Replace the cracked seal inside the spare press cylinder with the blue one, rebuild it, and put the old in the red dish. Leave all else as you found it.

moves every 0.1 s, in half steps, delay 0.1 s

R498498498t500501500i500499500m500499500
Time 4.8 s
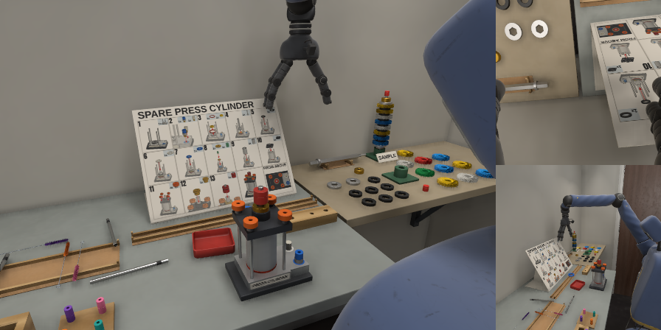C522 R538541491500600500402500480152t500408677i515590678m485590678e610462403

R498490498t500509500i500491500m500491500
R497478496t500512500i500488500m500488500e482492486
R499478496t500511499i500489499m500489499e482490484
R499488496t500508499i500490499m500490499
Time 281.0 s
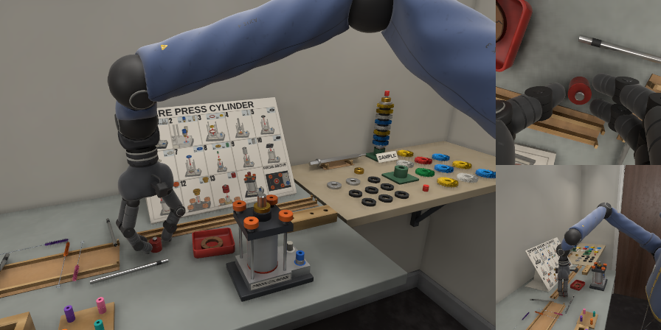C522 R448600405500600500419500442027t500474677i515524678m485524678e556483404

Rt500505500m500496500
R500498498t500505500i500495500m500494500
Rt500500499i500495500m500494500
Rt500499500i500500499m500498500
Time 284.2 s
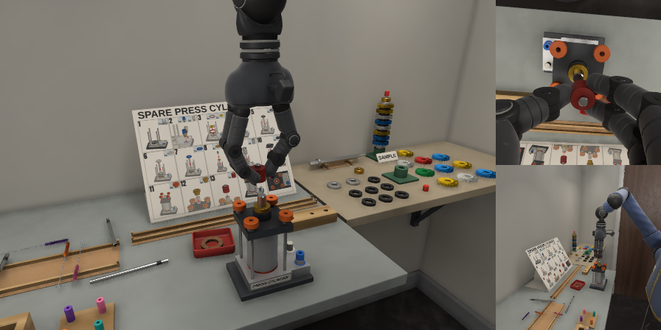C522 R506551382499600501407500464012t500483676i515518677m485518678e616451397

R499498496
hold
R500500498
R501510496
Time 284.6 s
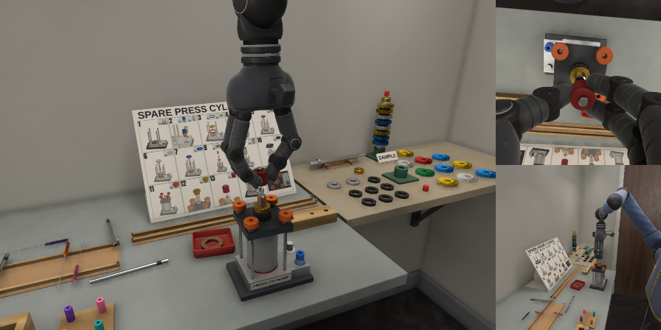C522 R507552382500600500407500464012t500483676i515518677m485518678e616451398

R503520494500502500500
R501524496
R501524496
R499520496
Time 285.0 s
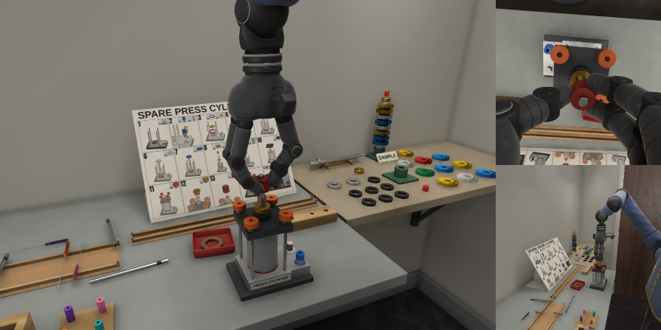C522 R507556381500600500406500465012t500483676i515518677m485518678e616453400

R499518496e499508510
R499516496e499508508
R500514498e497508510
R500514498e497510510
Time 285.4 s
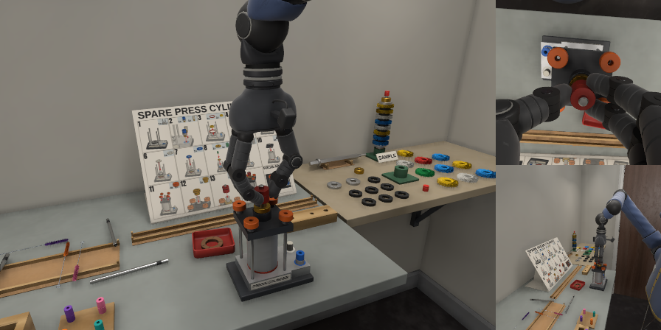C522 R507560381500600500406500465012t500483676i515518677m485518678e615455402

R500516498e497510510
Re497508508
R500508498
R500500498
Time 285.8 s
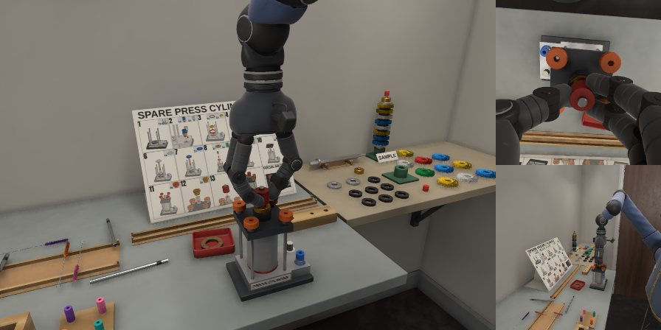C522 R507561381499600500406500465012t500483676i515517677m485517677e615455403

R500492498
R499492496
hold
hold
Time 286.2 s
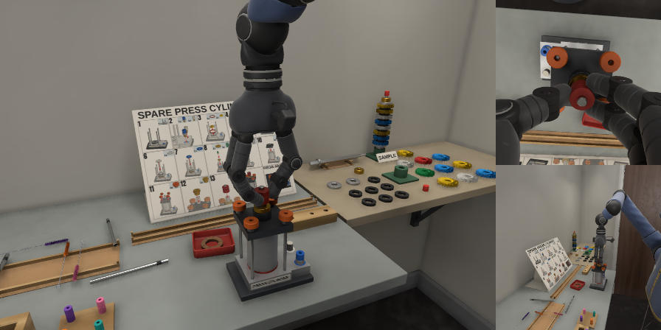C522 R507561381500600500406500465012t500483676i515517677m485517678e615455402

R500494498
hold
R500498498
R500500498t500522489i500483493m500483493
R500500498t500508497i500494498m500494498
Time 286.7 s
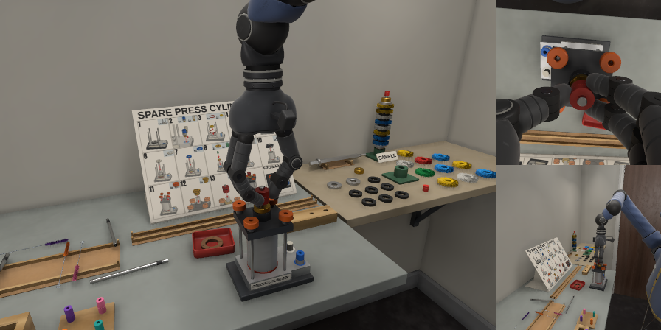C522 R507561381500600500406500465012t500482676i515517677m485517678e615455402

Rt500499500i500501500m500501500
Rt500498500i500502500m500502500
Rt500497500i500503500m500503500
Rt500496500i500504500m500504500
Rt500488500i500512500m500511500
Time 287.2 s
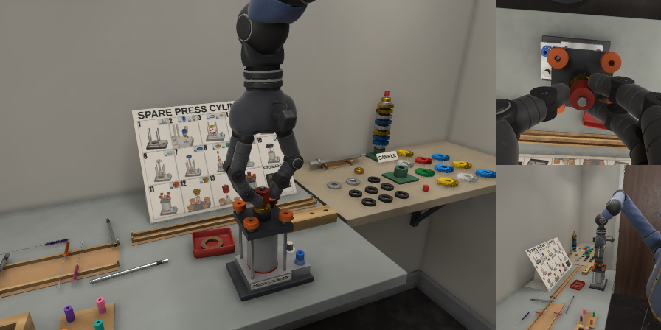C522 R507561381500600500406500465018t500479676i515520677m485520678e615455402

Rt500490500i500513500m500511500
Ri500507501m500507500
hold
R497496496
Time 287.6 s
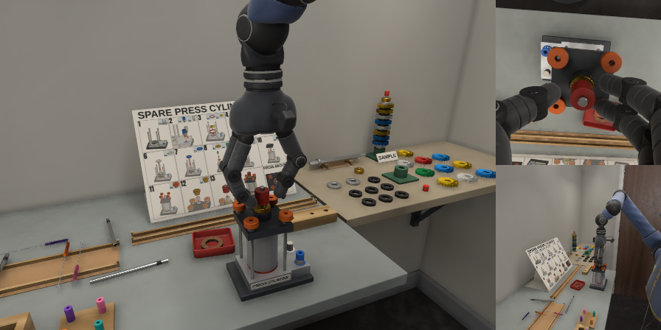C522 R507561381500600500406500465040t500469676i515532678m485531678e615455402

R497484496i500499500
R499470496
R500452498e513480478
R498438498e514474468
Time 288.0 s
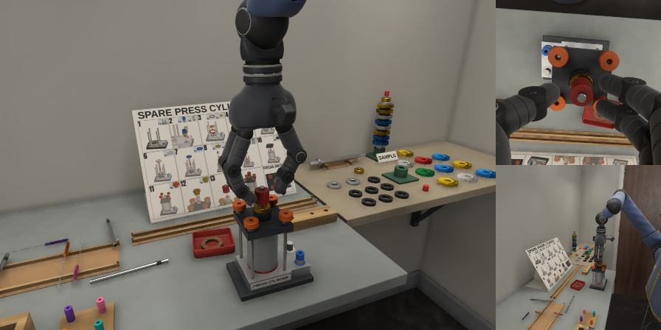C522 R507558381500600500406500465040t500468676i515531678m485531678e616454401

R497428496e513472464
R498428498e509472464
R498440498e506476471
R498460498e503484479
